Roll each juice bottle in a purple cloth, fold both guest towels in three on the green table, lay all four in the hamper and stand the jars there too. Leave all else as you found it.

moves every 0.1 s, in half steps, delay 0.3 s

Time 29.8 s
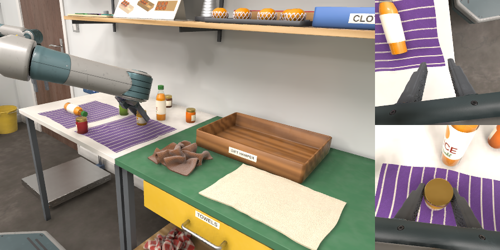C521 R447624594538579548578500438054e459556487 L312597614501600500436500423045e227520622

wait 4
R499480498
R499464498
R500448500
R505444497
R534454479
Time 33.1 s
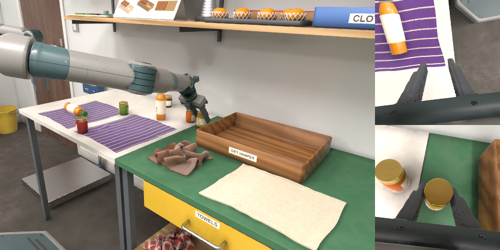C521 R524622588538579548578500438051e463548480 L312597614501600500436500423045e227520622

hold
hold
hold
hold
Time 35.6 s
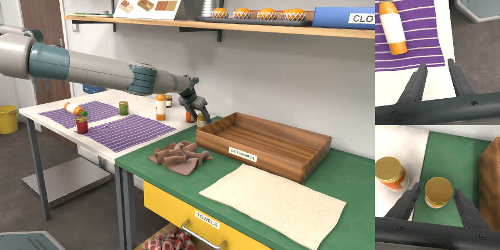C521 R522619586538579548578500438072e465546476 L312597614501600500436500423045e227520622

R402462463
R389476464e510484450
R384480465
R382482464
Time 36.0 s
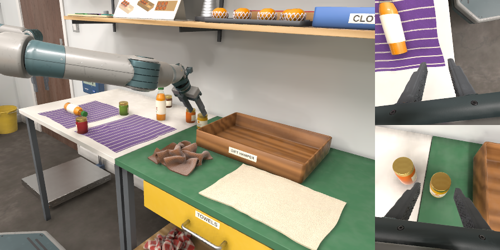C521 R514609580538579548578500438072e468541468 L312597613501600500436500423045e227520622

R380482463
R379484464 L499498498
R381486482
R384492514
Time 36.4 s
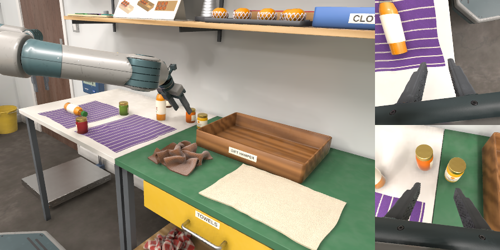C521 R496605575539579548578500437072e469539459 L312597613501600500436500423045e227520622

R386496542500500500503
R386500560
R385498566
R386498568
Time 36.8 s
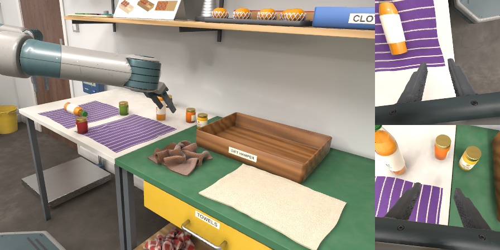C521 R477603573538579548578500438072e469539457 L312597613501600500436500423045e227520622

R386498568
R388498567
R388498567500500500504e462508611
R390498565
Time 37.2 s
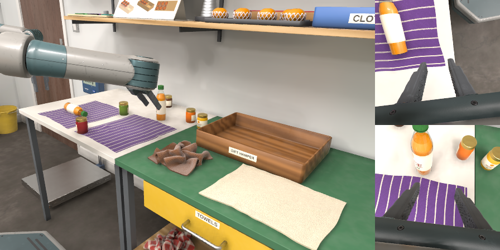C521 R457604585539579548578500437075e466543476 L312597614501600500436500423045e227520622

R388498567
R390498565
R395500566
R408504567
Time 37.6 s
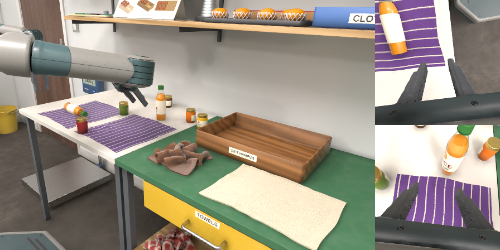C521 R439604596539579548578500437079e459544493 L312597614501600500436500423045e227520622

R421510568
R428512568
R432514568
R432512568
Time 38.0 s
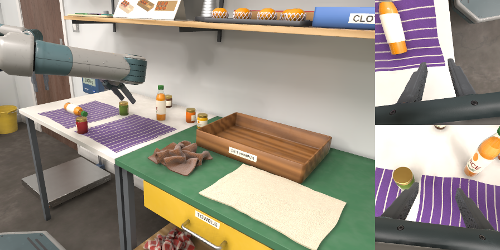C521 R423604608539579547578499437079e450546509 L311597614501600500436500423045e227520622

R443510555
R463506535
hold
hold
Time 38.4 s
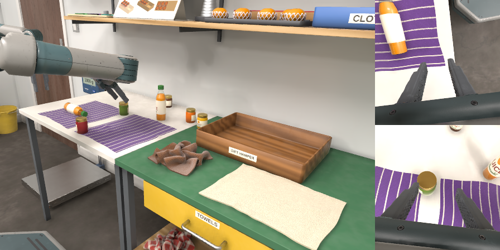C521 R413607619539579547578499437079e440548520 L311597614501600500436500423045e227520622

hold
hold
hold
R509524513501500502497
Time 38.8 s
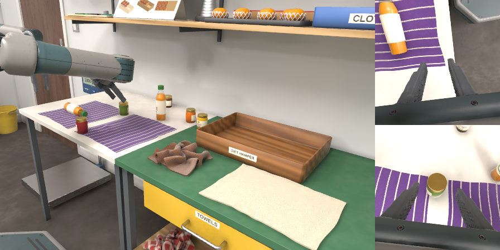C521 R411607621539579548578500437079e438548522 L312597614501600500436500423045e227520622

R521550527500500500494
R530574537500500500496
R533576541
R528566534
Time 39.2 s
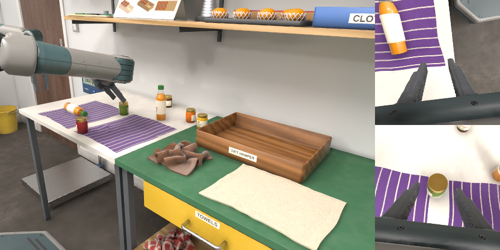C521 R412611623538579548578500437073e437550523 L311597614501600500436500423045e227520622

R522548526
R515526514
hold
R503502501
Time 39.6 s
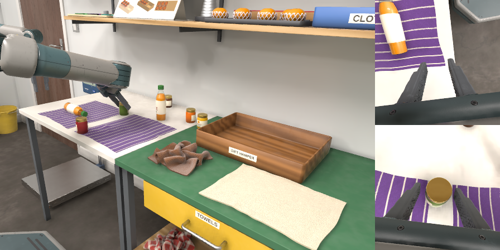C521 R416621628539579547578500437072e434554524 L312597614501600500436500423045e227520622

hold
hold
hold
R501498497500500500494
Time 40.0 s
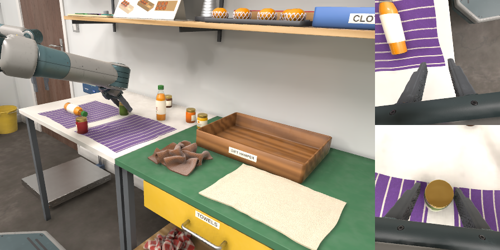C521 R417624630539579548578500437072e433556525 L311597614501600500436500423045e227520622

hold
R501498497500500500494
hold
R499496498500500500494
hold
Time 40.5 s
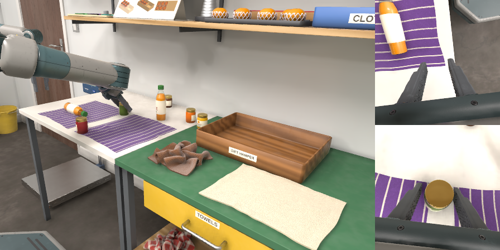C521 R417624630539579548578500437060e432556525 L311597614501600500436500423045e227520622

R501496497501500502494
hold
R501498497500500500494
hold
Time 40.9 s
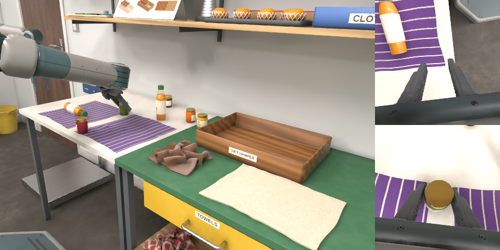C521 R417624630539579547578500437051e432556525 L312597614501600500436500423045e227520622

hold
hold
R498482494
R495468489
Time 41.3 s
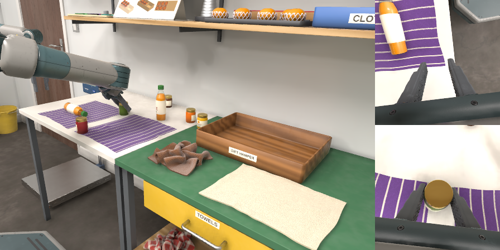C521 R417624630538579547578500437051e432556525 L311597614501600500436500423045e227520622

R494454487
R496452481
R516460460
R538470438
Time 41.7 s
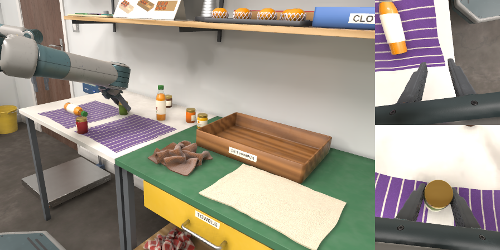C521 R417621629538579547578500438051e434554524 L312597614501600500436500423045e227520622

R557480420
R566484412
R569486409
R572486410500500500500
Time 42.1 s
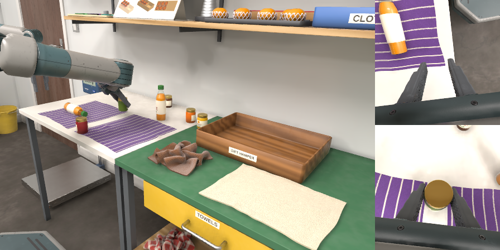C521 R420615623539579548578500437051e441552518 L311597614501600500436500423045e227520622

R580490412
R589494413
R597496415
R601498414
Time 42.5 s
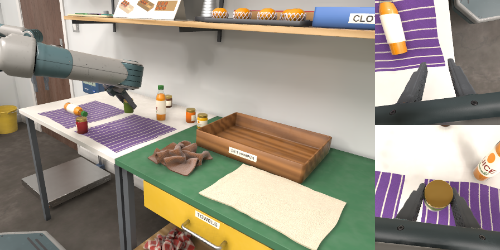C521 R430614611538579548578500438051e449551507 L312597614501600500436500423045e227520622

R601498414
R601496414
R600496415e537478395
R600496415
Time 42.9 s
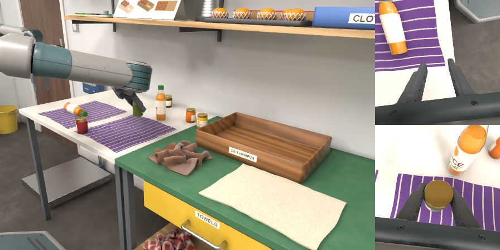C521 R445613598538579548578500438051e459549491 L312597614501600500436500423045e227520622

R602498416
R602498419
R605500441
R605502465
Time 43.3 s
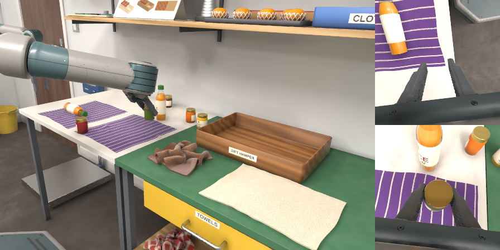C521 R461613585538579548578500438051e466546474 L312597614501600500436500423045e227520622

R605504484
R606504493
R608504495
R608504495
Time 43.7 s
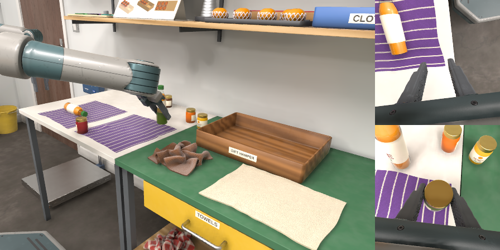C521 R478614574538579548578500438051e468543460 L312597613501600500436500423045e227520622

R608502495
R603504495
R581512498
R557520502
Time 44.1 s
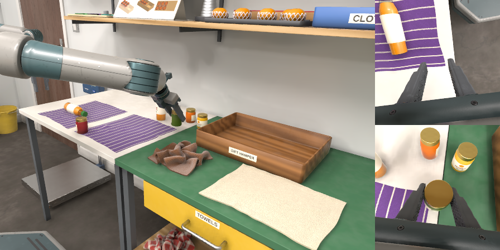C521 R495615574538579548578500438051e469542459 L312597614501600500436500423045e227520622

R537528504
R526528506
R517524503
R508518502
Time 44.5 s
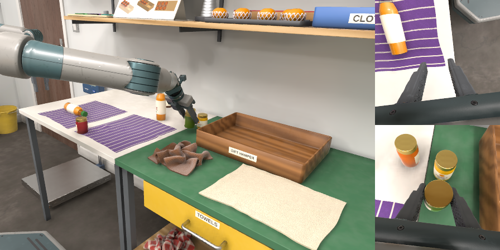C521 R510618574538579548578500438051e469543460 L312597613501600500436500423045e227520622

R502512499
R499508498
hold
hold
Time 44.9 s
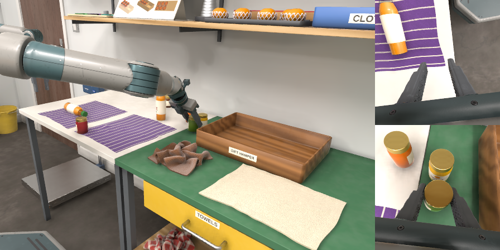C521 R513622575538579548578500438051e468545463 L312597614501600500436500423045e227520622

hold
hold
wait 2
R497496499
hold
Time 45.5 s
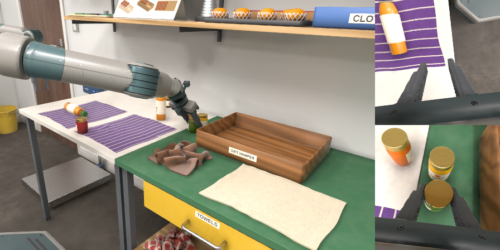C521 R513624575538579548578500438051e468546463 L312597613501600500436500423045e227520622

hold
R497498499500500500510
R497498499500500500508
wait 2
R499500498500500500506
hold
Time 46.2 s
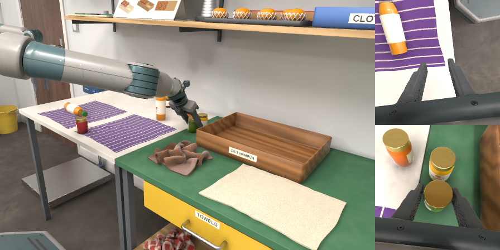C521 R513623575538579548578500438059e468546463 L312597613501600500436500423045e227520622

hold
hold
R498498497500500500507
hold
hold
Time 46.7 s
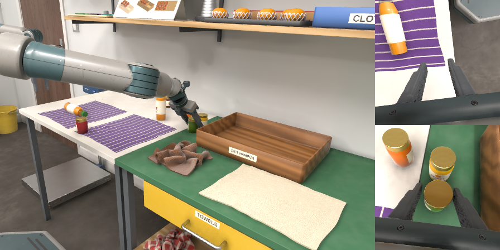C521 R513624575538579548578500438065e468546464 L312597613501600500436500423045e227520622

hold
R494482492
R484454480
R475426466
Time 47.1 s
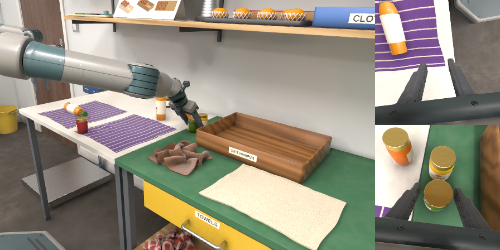C521 R513624575538579548578500438072e468546463 L312597613501600500436500423045e227520622

R467410459
R452420462e510456454
R428442472497500502500
R403468481493500504500
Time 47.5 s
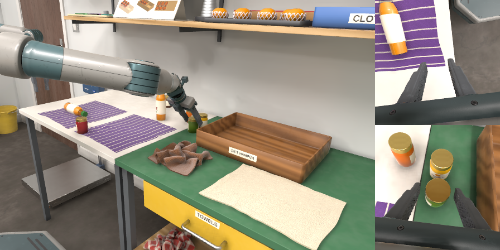C521 R510615571538579548578500438072e469542457 L312597613501600500436500423045e227520622

R388480489495500506500
R384486489493500507500
R383486488493500507500
R381488489493498507500
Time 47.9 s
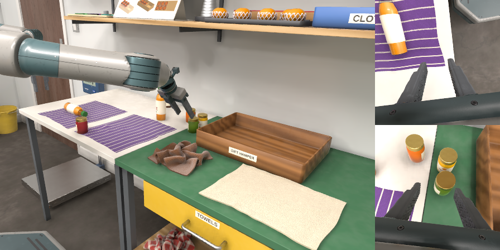C521 R496608568537581546578500438072e470537453 L312597613501600500436500423045e227520622

R381488489493498507500
R380490490493498507500
R376494492491500508500
R373498492490500510500
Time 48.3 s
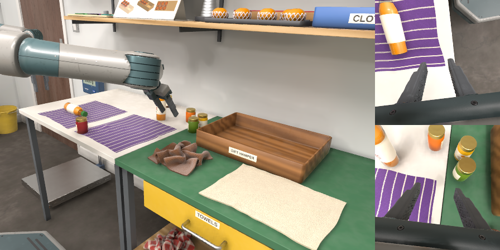C521 R480606566535583544578500438072e470536453 L312597613501600500436500423045e227520622

R372500490487500509500
R371500488487500509503
R371500488487500509500
R371500488488500511500e487496574
